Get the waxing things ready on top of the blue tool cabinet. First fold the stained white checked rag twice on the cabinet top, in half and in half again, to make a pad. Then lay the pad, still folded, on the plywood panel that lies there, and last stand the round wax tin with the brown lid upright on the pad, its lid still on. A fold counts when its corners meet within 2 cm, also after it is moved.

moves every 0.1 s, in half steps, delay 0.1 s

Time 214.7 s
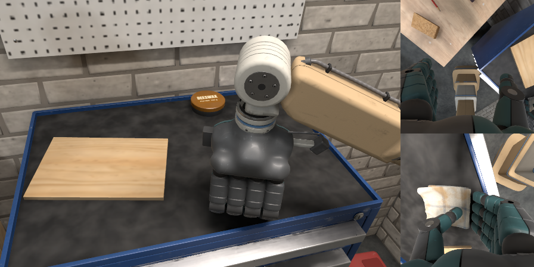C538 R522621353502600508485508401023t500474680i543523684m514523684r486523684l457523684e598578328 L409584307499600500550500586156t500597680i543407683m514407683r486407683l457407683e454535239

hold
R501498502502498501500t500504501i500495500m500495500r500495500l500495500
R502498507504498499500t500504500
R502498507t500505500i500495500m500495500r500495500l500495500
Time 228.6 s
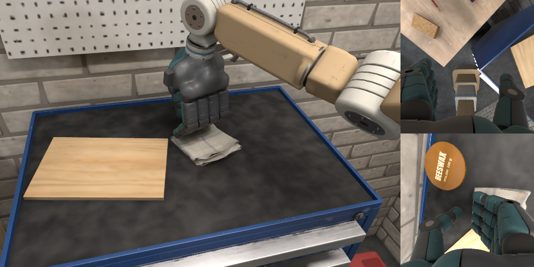C538 R496619412489598515558518421023t500474680i543523684m514523684r486523684l457523684e566563348 L408584307499600500550500586156t500597680i543407683m514407683r486407683l457407683e455536239

R508484488490500491500
R514494481479500486500
R512504481474500482500 L504498493
R509510484476500481500
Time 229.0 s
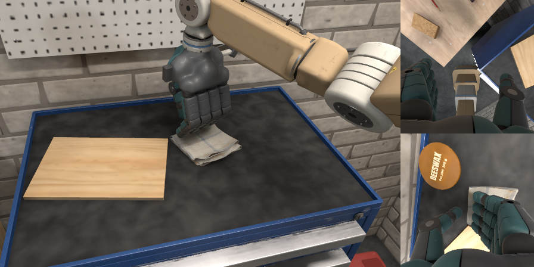C538 R497617409497600505559506420023t500474680i543523684m514523684r486523684l457523684e562560349 L408584307499600500550500586156t500597680i543407683m514407683r486407683l457407683e455536239

R506510487485500487500
R505510491
R506504495
hold
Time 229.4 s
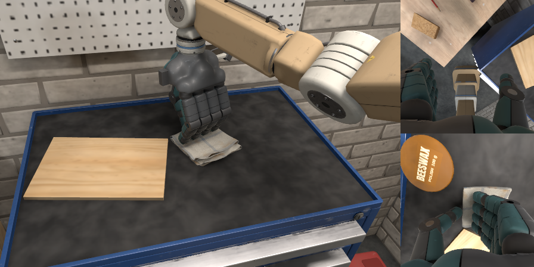C538 R498621408505600495559493420023t500474680i543523684m514523684r486523684l457523684e552557349 L408584307499600500550500586156t500597680i543407683m514407683r486407683l457407683e455537239

hold
hold
hold
hold
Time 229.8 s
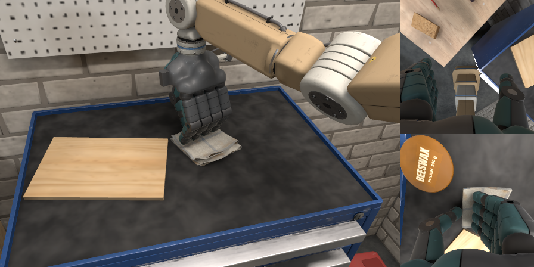C538 R498621408504600495559494420023t500474680i543523684m514523684r486523684l457523684e552557349 L408584307499600500550500586156t500597680i543407683m514407683r486407683l457407683e455536239

R505496491501500502500t500505500i500495500m500495500r500495500l500495500
R508496488503500505500
R510496488t500505500i500495500m500495500r500495500l500495500
R507496492500500500500t500505500i500495500m500495500r500495500l500495500
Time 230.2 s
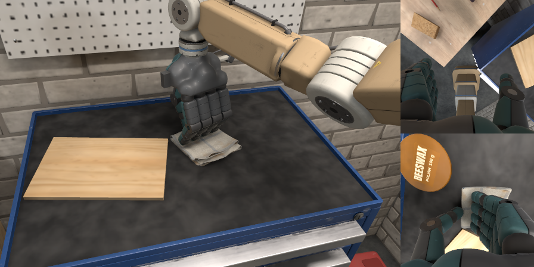C538 R499621407502600496559496420016t500477680i543519684m514519684r486519684l457519684e555559349 L408584307499600500550500586156t500597680i543407683m514407683r486407683l457407683e455536239

R505496491t500505500i500495500m500495500r500495500l500495500
R503496490496500499500t500505500i500495500m500495500r500495500l500495500
Rt500505500i500495500m500495500r500495500l500495500
R504494493499500498500t500505500i500495500m500495500r500495500l500495500
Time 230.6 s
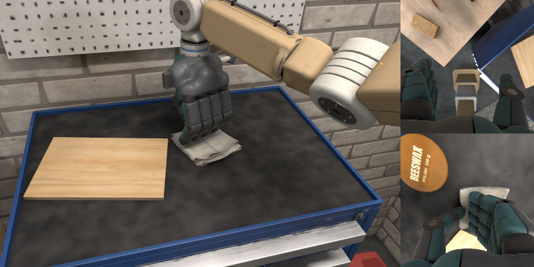C538 R500621406503600495559494420006t500482680i543514684m514514684r486514684l457514684e556559349 L408584307499600500550500586156t500597680i543407683m514407683r486407683l457407683e455536239

Rt500505500i500495500m500495500r500495500l500495500
Rt500505500i500495500m500495500r500495500l500495500
Rt500505500i500495500m500495500r500495500l500495500
Rt500505500i500495500m500495500r500495500l500495500
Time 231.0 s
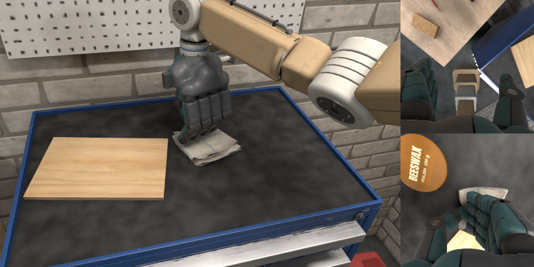C538 R500621406504600494559493420000t500487681i543508684m514508684r486508684l457508684e555559349 L408584307499600500550500586156t500597680i543407683m514407683r486407683l457407683e455536239

Rt500506500
Rt500503499i500498499m500498499r500498499l500498499
Rt500508496i500496498m500496498r500496498l500496498
Rt500512495i500494498m500494498r500494498l500494498
Rt500513495i500493498m500493498r500493498l500493498
Rt500512495
hold
R504492495505502504500
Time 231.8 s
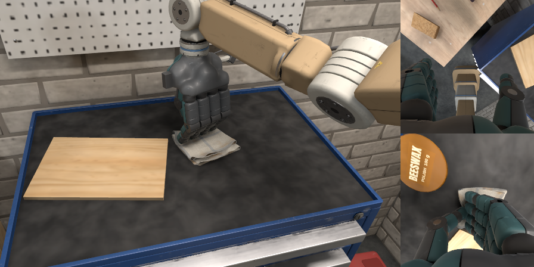C538 R500621406504600494559493420000t500488681i543505684m514505684r486505684l457505684e555559349 L409584307499600500550500586156t500597680i543407683m514407683r486407683l457407683e455536239

R507482492517504513500
R512470489526504518500
R515464484529504521500
R516462482529504521500
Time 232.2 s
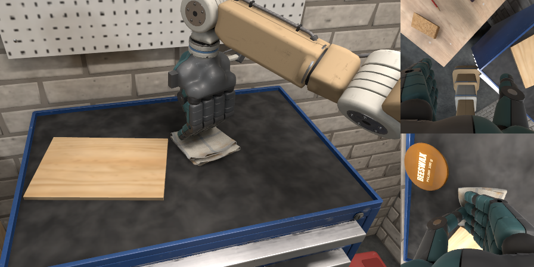C538 R501617405495599509557510419000t500489681i543504684m514504684r486504684l457504684e567562348 L409584307499600500550500586156t500597680i543407683m514407683r486407683l457407683e455536239

R518458480527506520500
R519450478524510517500
R524446476521510514500
R528444477516512511500t500501499i500503499m500503499r500503499l500503499
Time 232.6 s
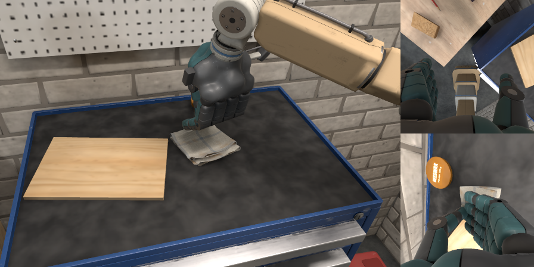C538 R505607400482594529549534420000t500489681i543504684m514504684r486504684l457504684e589562346 L409584307499600500550500586156t500597680i543407683m514407683r486407683l457407683e454536239

R529444479510518507500
R531444486507522504500
R535444494506524502500
R538452499504526501500t500502499
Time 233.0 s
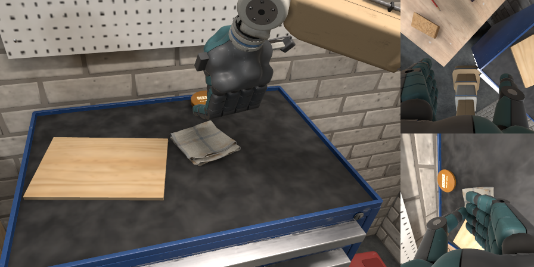C538 R511596397482590540536544417000t500489680i543507683m514507683r486507683l457507683e601552348 L409584307499600500551500586156t500597680i543407683m514407683r486407683l457407683e454536239

R538464505502530501500i500499500m500499500r500499500l500499500
R541476510500534500500t500502499
R542484514500536500500
R543488517500536500500
